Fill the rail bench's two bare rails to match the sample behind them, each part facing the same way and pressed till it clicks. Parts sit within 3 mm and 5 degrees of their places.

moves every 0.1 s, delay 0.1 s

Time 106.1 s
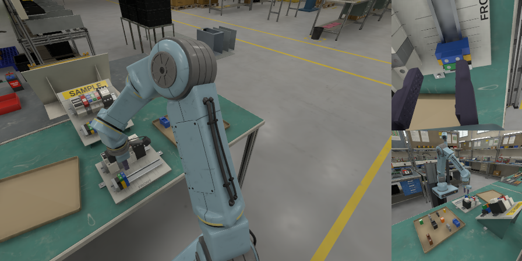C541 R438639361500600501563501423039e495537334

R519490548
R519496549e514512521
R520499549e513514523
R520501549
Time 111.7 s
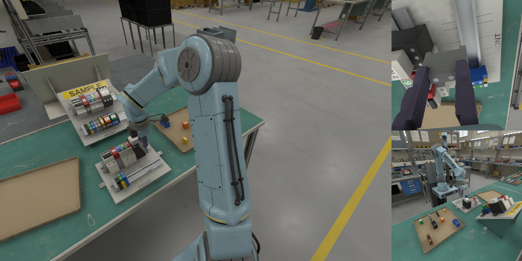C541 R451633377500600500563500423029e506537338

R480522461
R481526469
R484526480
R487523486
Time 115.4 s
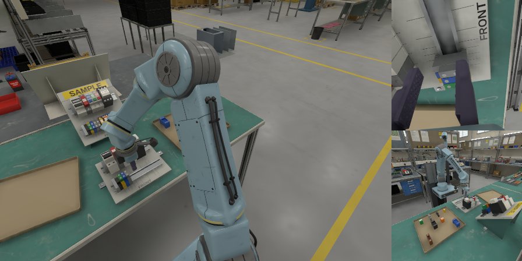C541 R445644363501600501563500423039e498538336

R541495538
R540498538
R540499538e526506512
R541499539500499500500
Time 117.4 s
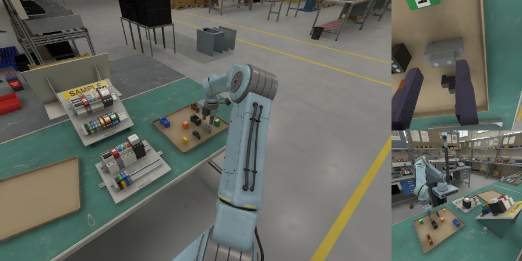C541 R519649433500600500564500423039e537562362

hold
R500501500
R500505500
R500510500e504506503
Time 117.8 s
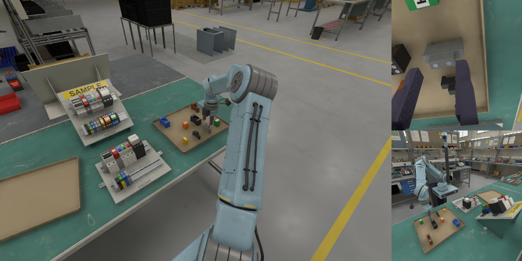C541 R519650433501600500564500423039e537562362

R500512500500501500500
R500511500
R498507501
R498505501500499500482
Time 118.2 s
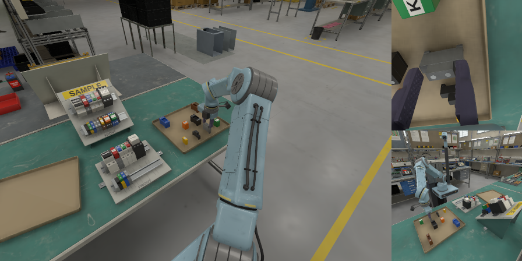C541 R519654433501600500563500422039e538564363

R499502501
R500501501500500500500
hold
hold
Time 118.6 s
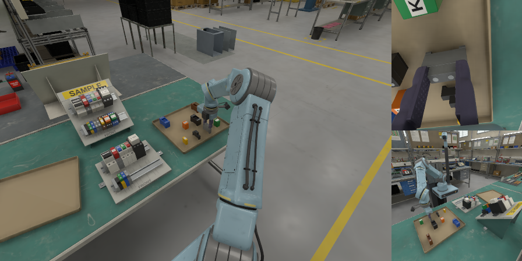C541 R519655433501600500564500423029e538565364

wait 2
R500494500
R499486499
R493477494
R486472487
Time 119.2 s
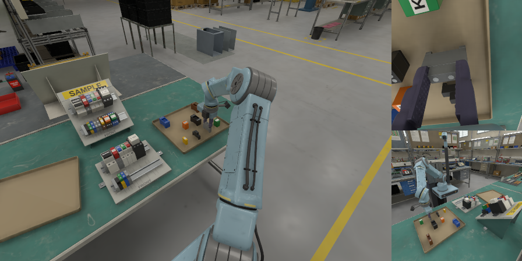C541 R519653433501600500564500423029e538564363

R476475477
R468481470
R464488466
R463492465
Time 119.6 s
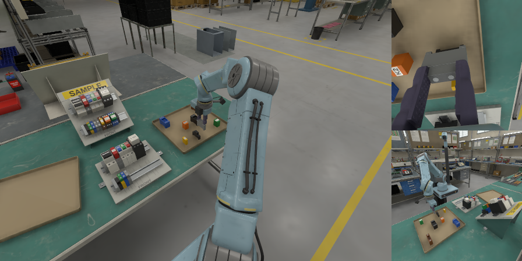C541 R509642424501600500563500423029e533554356

R463495464
R462496464
R463497464
R462498463e485487486
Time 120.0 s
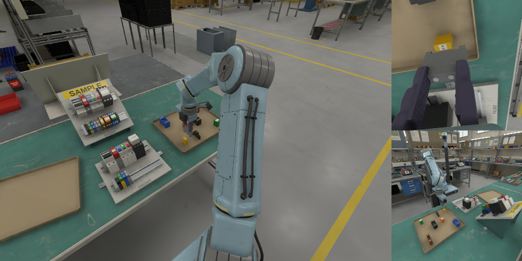C541 R493640409501600500564500423029e526545348

R462498464
R462498464
R463499464
R464499464
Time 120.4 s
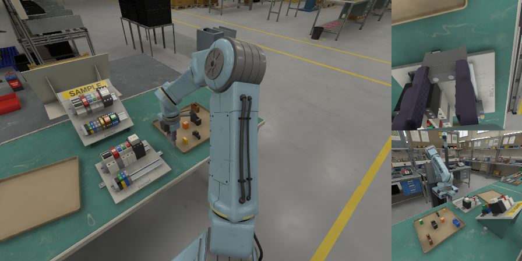C541 R476639393501600500563500423029e518540342

R462500464
R462502464
R463505465
R464507466
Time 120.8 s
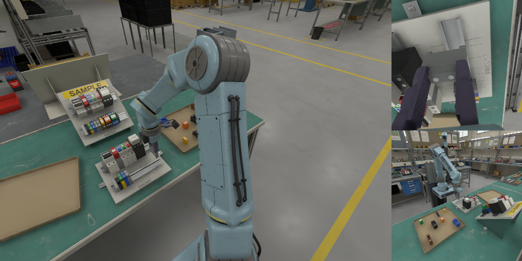C541 R460639377501600500563500423029e508537337

R467512469
R473515475
R481517483
R486517488
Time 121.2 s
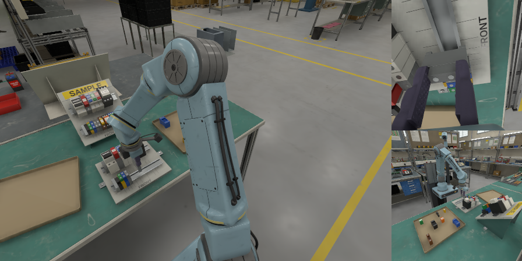C541 R446644364501600500564500423029e498538336

R491514493
R495510496
hold
hold
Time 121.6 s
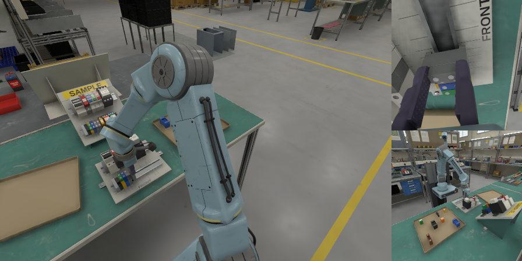C541 R441650360501600500564500423029e493540338

hold
R500500500
hold
R499501499
R498502498
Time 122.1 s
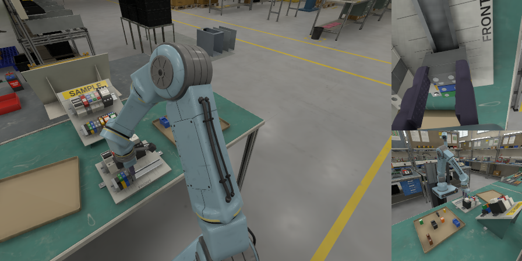C541 R441650360501600500564500423029e493541338

R498506499
R500509500
R500510500
R501509500
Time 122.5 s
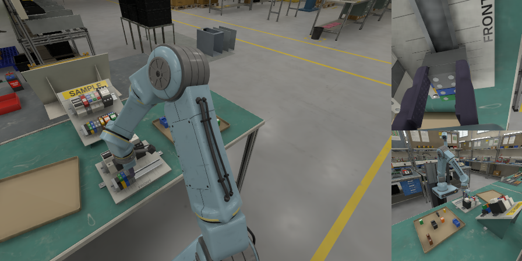C541 R440653360500600500564500423029e492542339

R501509500
hold
hold
R501505500
R501502499499500499510
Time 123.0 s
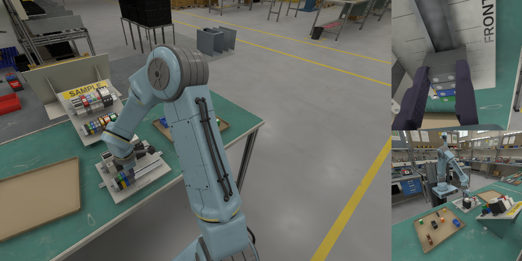C541 R440653360500600501563501423029e491542340

R501501499
hold
hold
hold
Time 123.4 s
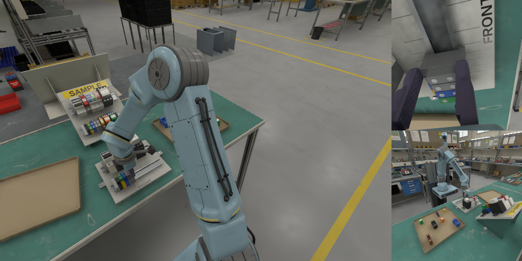C541 R440653360500600500563500423039e491542339

R501500499
R502499498
R501493498
R500485500500500500532
R502473503
